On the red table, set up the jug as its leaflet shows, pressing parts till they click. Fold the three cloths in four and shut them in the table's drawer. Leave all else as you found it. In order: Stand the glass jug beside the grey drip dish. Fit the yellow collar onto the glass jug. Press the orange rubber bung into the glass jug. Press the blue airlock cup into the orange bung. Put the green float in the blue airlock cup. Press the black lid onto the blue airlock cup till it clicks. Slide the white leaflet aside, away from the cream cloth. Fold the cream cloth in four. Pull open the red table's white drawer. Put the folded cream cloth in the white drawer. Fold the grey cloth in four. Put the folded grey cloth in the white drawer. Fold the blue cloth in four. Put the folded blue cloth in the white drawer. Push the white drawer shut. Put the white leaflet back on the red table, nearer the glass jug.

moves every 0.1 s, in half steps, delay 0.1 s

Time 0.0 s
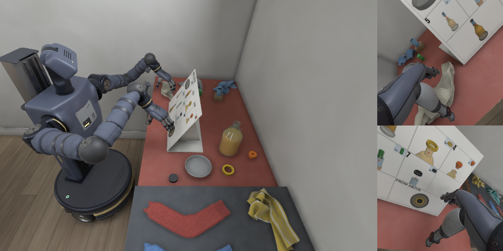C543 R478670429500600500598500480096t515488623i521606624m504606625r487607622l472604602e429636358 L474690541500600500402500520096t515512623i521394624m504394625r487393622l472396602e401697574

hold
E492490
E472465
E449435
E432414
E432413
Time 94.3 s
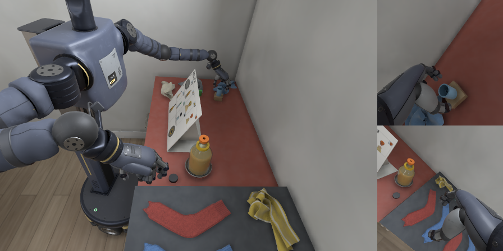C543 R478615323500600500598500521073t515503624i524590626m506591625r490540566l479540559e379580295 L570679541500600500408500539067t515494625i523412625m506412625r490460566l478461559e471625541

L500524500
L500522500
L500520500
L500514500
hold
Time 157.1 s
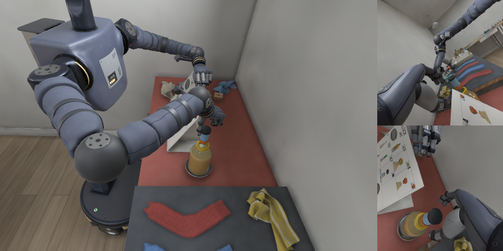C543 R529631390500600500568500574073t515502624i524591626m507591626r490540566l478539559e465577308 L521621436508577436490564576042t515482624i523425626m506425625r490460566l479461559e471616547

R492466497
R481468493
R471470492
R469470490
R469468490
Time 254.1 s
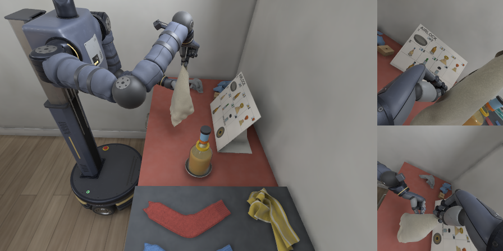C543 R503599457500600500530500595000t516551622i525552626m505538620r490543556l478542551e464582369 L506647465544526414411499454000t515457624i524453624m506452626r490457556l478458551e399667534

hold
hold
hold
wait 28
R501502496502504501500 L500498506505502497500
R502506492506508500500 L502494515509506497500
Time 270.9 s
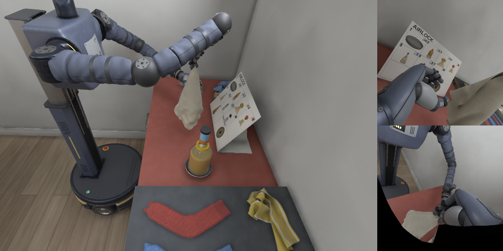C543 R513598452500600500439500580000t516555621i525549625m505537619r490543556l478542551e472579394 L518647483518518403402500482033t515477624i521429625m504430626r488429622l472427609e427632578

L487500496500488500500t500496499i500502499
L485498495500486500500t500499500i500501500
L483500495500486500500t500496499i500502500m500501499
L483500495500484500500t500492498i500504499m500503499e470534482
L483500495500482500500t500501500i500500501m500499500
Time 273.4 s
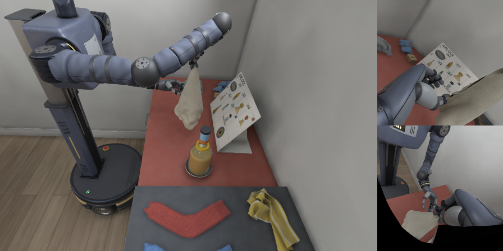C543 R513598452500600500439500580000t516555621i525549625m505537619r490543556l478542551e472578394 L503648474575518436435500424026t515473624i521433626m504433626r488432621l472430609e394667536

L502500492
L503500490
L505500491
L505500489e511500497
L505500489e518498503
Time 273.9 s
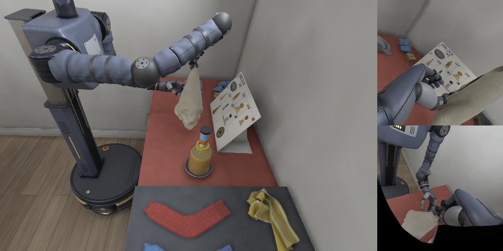C543 R513598452500600500439500580000t516555621i525549625m505537619r490543556l478542551e472578394 L504648472575518436435500424026t515473624i521433626m504433626r488432621l472430609e395667534

L505500489e520498504
L506500487e518498501
L506500487e516500496
L504500487e509502492
L504500487e507502490
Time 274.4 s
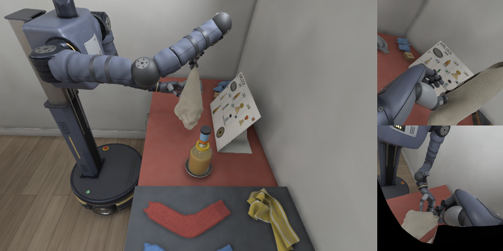C543 R513598452500600500439500580000t516555621i525549625m505537619r490543556l478542551e472578394 L505649469575518436435500424026t515473624i521433626m504433626r488432621l472430609e399666534

L506500487
L506500487
L506500487
L505500489
L503500490
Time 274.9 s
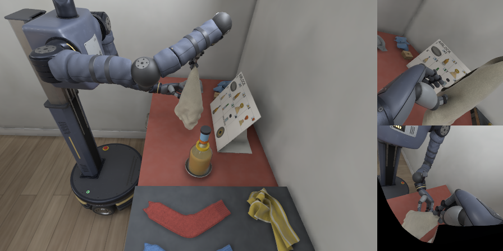C543 R513598452500600500439500580000t516555621i525549625m505537619r490543556l478542551e472578394 L507649465575518436435500424026t515473624i521433626m504433626r488432621l472430609e401667531

L502500492
L502500492
hold
hold
hold
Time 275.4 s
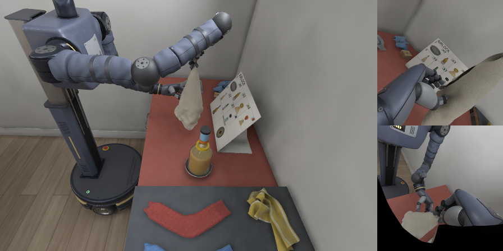C543 R513598452500600500439500580000t516555621i525549625m505537619r490543556l478542551e472578394 L508649464575518436435500424026t515473624i521433626m504433626r488432621l472430609e402667529

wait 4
L504500499t500503501i500497500m500497500r500498500l501498500
L507500498
L509498499t500502500r500498500
L509498499498500499500l500499500
L511498497
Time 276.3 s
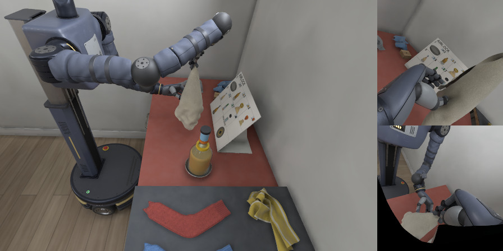C543 R513598452500600500439500580000t516555621i525549625m505537619r490543556l478542551e472578394 L509649463575518436435500424031t515476625i521430626m504430626r488430622l473428609e403667528

L511498497
L511498497
L511498497
L511498497
L511498497e515496500
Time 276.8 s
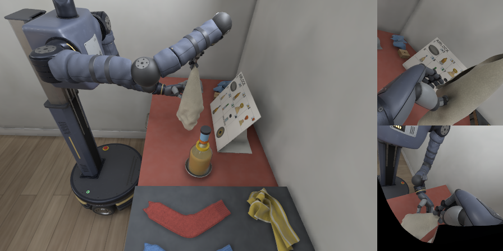C543 R513598452500600500439500580000t516555621i525549625m505536619r490543556l478542551e472578394 L512648462575517436435500424031t515476624i521430626m504430626r488430622l473428609e406667527

L511500497
L511500499
L509498499
L507498498
hold
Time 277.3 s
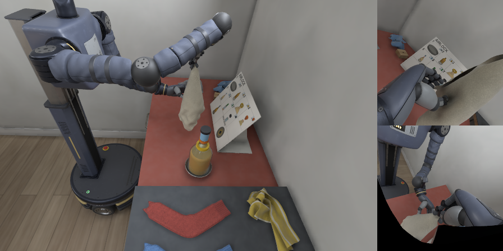C543 R513598452500600500439500580000t516555621i525549625m505536619r490543556l478542551e472578394 L515648462575517436435499424031t515476624i521430626m504430626r488430622l473428609e409666526

hold
hold
hold
hold
hold
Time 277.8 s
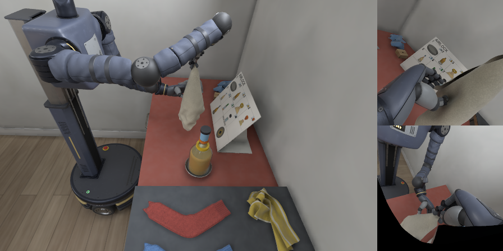C543 R513598452500600500439500580000t516555621i525549625m505536619r490543556l478542551e472578394 L516648462575517436435499424031t515476624i521430626m504430626r488430622l473428609e409666526

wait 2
Lt500494501
Lt500496501
Lt500495501
Lt501493500
Lt501492500
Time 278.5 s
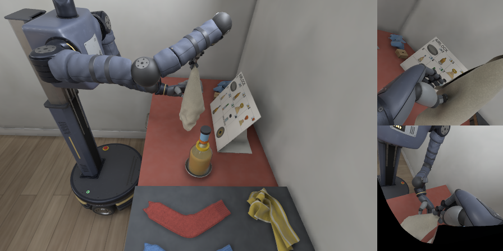C543 R513598452500600500439500580000t516555621i525549625m505536619r490543556l478542551e472578394 L516648462575517436435499424026t515471625i521430626m504430626r488430622l473428609e409666526

Lt501491499
hold
hold
hold
hold
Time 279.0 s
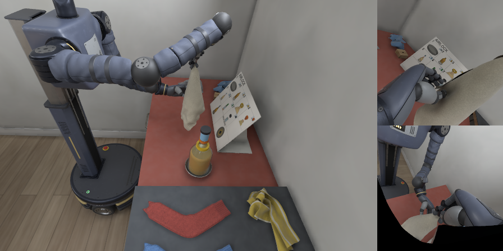C543 R513598452500600500439500580000t516555621i525549625m505536619r490543556l478542551e472578394 L516648462575517436435499424017t516461625i521430626m504430626r488430622l473428609e409666526

hold
hold
hold
hold
hold
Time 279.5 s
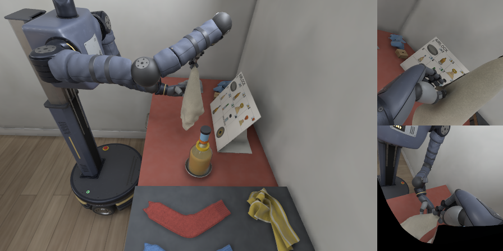C543 R513598452500600500439500580000t516555621i525549625m505536619r490543556l478542551e472578394 L516648462575517436435499424016t516461624i521430626m504430626r488430622l473428609e409666526

hold
hold
hold
Li500496500m500497500r500495500l501494500
hold
Lm500497500r500495500l500494500
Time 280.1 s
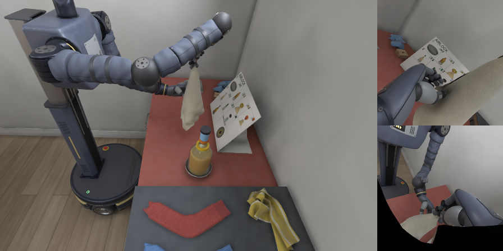C543 R513598452500600500439500580000t516555621i525549625m505536619r490543556l478542551e472578394 L516648462575517436435499424018t516461624i521428626m504428626r488427622l473424609e409666526

Li500496500m500496500r500495500l499495500
Li500496500r500495500
Li500496500m500496500r500496500l500497500
Li500496500m500496500
Lt500499500
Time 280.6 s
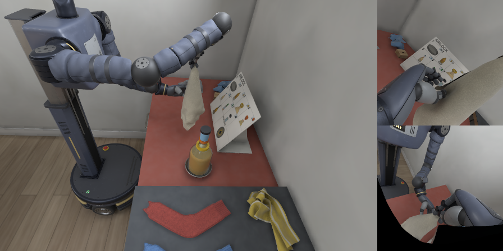C543 R513598452500600500439500580000t516555621i525549625m505536619r490543556l478542551e472578394 L516648462575517436435499424024t517461624i521422626m504423626r488420622l473418609e409666526

hold
hold
L499500496502500499500
L500500492
L500500487
L498500487
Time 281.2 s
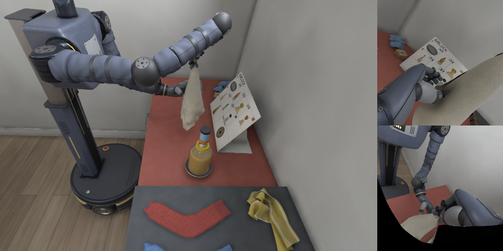C543 R513598452500600500439500580000t516555621i525549625m505536619r490543556l478542551e472578394 L516648461575517436435501424025t517460624i521420626m504420626r488419622l473417609e409666525

L498500485
L498502485
L500502485
L498502485
L498500485
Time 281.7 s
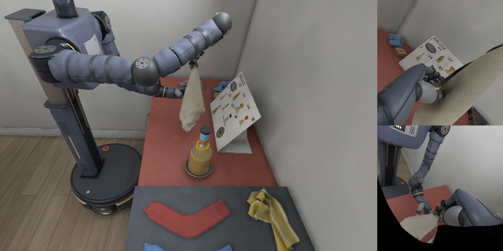C543 R513598452500600500439500580000t516555621i525549625m505536619r490543556l478542551e472578394 L515649457575517436435501424025t517460624i521420626m504420626r488419622l473417609e409666522

L498500485
L500500487e508500494
L500500492
L501502496
hold
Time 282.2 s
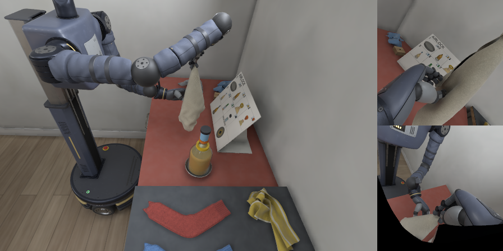C543 R513598452500600500439500580000t516555621i525549625m505536619r490543556l478542551e472579394 L515649453575517436435501424025t517460624i521420626m504420626r488419622l473417609e410666520

L498500499
hold
hold
hold
hold
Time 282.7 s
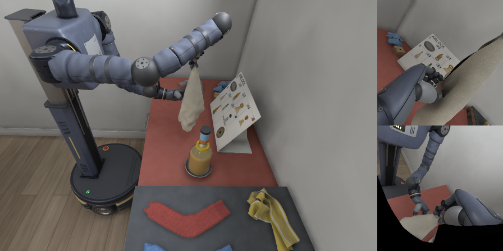C543 R513598452500600500439500580000t516555621i525549625m505536619r490543556l478542551e472578394 L515649453575517436435501424025t517460624i521420626m504420626r488419622l473417609e410666519

hold
hold
hold
hold
hold
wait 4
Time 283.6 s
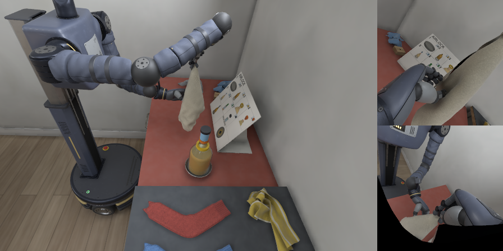C543 R513598452500600500439500580000t516555621i525549625m505536619r490543556l478542551e472579394 L515649453575517436435501424025t517460624i521420626m504420626r488419622l473417609e410666519

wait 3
Li500505500m500504500
Li502503501m499503501
Li502507500m499506499
Li502507499m500506498
Li500507499m500506498
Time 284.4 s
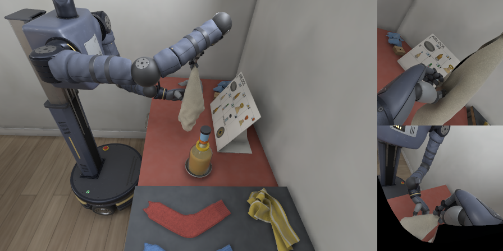C543 R513598452500600500439500580000t516555621i525549625m505536619r490543556l478542551e472579394 L515649453575517436435501424020t517460624i523425626m503426626r488419622l473417609e410666519

Li500506499m500506498
Li499506499m500506498
Li499506499m501506498
Li499506499m501506498
Li500506498m500506497
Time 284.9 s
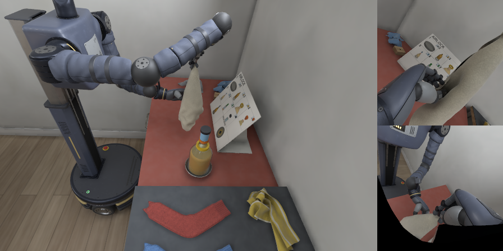C543 R513598452500600500439500580000t516555621i525549625m505536619r490543556l478542551e472579394 L515649453575517436435501424010t517460624i522436624m504435622r488419622l473417609e410666519

Li500506498m500506497
Li500506498m500506497
Li499506498m500505497
Lt500501500i499506498m500505497
Li499506497m501505497
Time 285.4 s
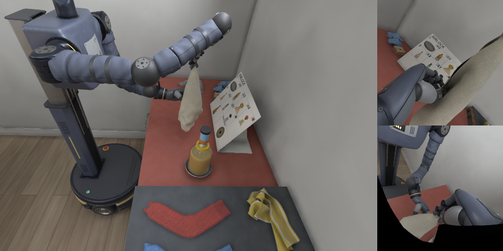C543 R513598452500600500439500580000t516555621i525549625m505536619r490543556l478542551e472579394 L515649453575517436435501424000t517460624i521445621m504444617r488419622l473417609e410666519

Li500506497m501505498
Li500506497m500504498
Li499506497m500504498
Lm500504498
Li499506497m500504498
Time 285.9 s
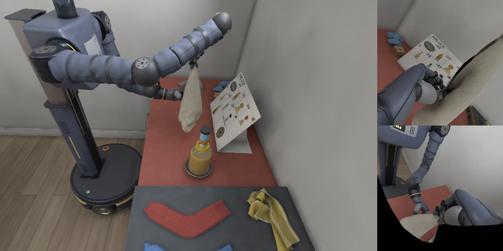C543 R513598452500600500439500580000t516555621i525549625m505536619r490543556l478542551e472579394 L515649453575517436435501424000t516464625i521451619m505451614r488419622l473417609e410666519

Lm500504498
Li500506497m500504498
Lm501504498
Lm501504498
Li499505497
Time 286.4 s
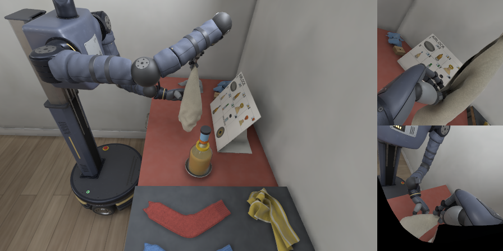C543 R513598452500600500439500580000t516555621i525549625m505536619r490543556l478542551e472579394 L515649453575517436435501424000t516465625i521453618m505457611r488419622l473417609e410666519

Li499505497
hold
Li500505497
hold
hold
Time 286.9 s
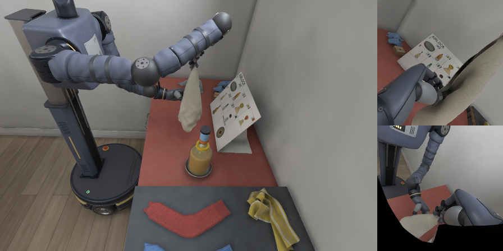C543 R513598452500600500439500580000t516555621i525549625m505536619r490543556l478542551e472579394 L515649453575517436435501424000t516466626i519454617m505459610r488419622l473417609e410666519

Li501505497
hold
R501502498502504501500 L500498506504502501500
R499504496504512501500 L500496515508506500500i499505497
R500504494506516502500 L500496519511508499500
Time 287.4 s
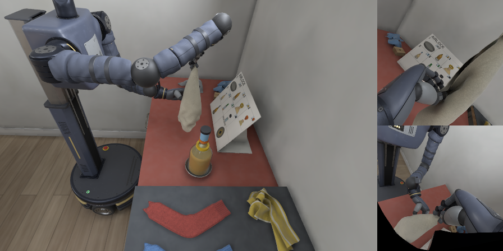C543 R513598452500600501441499581000t516555621i525550625m505536619r490543556l478542551e472579394 L515649454574519435434502425000t516466626i521455617m505459610r488419622l473417609e410666520

R500504492506518502500 L500496521511508499500
R500506492506518502500 L500494521513508500500
R500506492506520502500 L499492523513508500500i501505497
R502506492508520502500 L501492523515508500500
R502508492508522502500 L501492523515510498500
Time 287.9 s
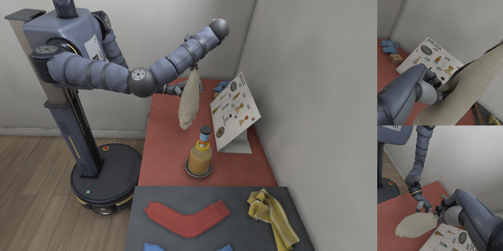C543 R513600450499600507456494590000t516555621i525550626m505536619r490543556l478542551e470583386 L515648460569526432428510431000t516466626i519455616m505459610r488419622l473417609e412665530

R500508492508524502500m499492494 L499492523515510498500
R500510492508524502500 L499490525515510500500i500505497
R500510492508524502500 L501490525516512501500e523476555
R500512492508524502500 L501490525517512499500e524474558
R502512494508526502500e481516461 L501488525517512499500
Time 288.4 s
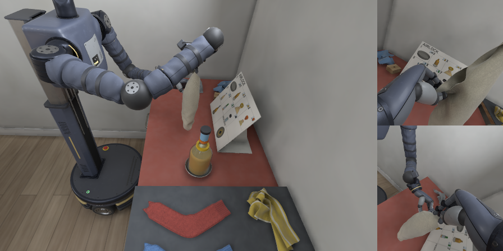C543 R514602448499599514477486596000t515555621i525550626m505535618r490543556l478542551e467589377 L515645466562536431422521441000t516466626i519455616m505459610r488419622l473417609e417661542

R502512494510524503500 L499488523517510499500
R499506496506516502500 L500492515511506499500
R499502498
hold
hold
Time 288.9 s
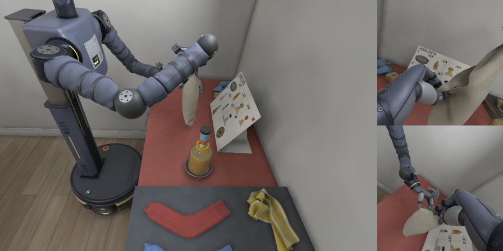C543 R514604448500598518492482598000t515556620i524548625m505535618r490543556l478542551e464592370 L515644470558542431419526448000t516466626i519455616m505459610r488419622l473417609e421656552

Ri493481489
Rt506528480
hold
hold
hold
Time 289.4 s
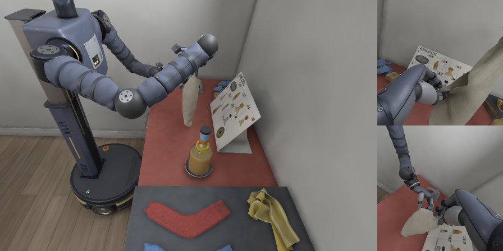C543 R514604448500598518492482598000t515557619i524547624m505533617r490543556l478542551e464592370 L515644470558542431419526448000t516466626i519455616m505459610r488419622l473417609e421656552

hold
hold
hold
hold
hold
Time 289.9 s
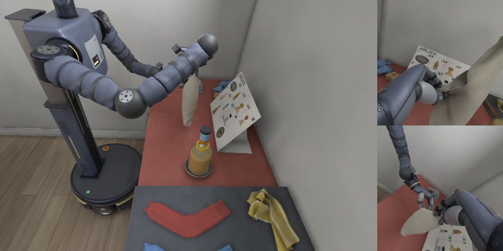C543 R514604448500598518492482598000t515558619i524547624m504533616r490543556l478542551e464592370 L515644470558542431419526448000t516466626i519455616m505459610r488419622l473417609e421656552

hold
hold
Rm499496497
hold
hold
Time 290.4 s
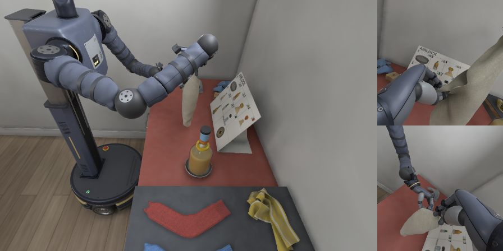C543 R514604448500598518491482598000t515558619i524547624m504532616r490543556l478542551e464592370 L515644470558542431419526448000t516466626i519455616m505459610r488419622l473417609e421656552

hold
hold
hold
hold
Lm501503497
Lm501504496
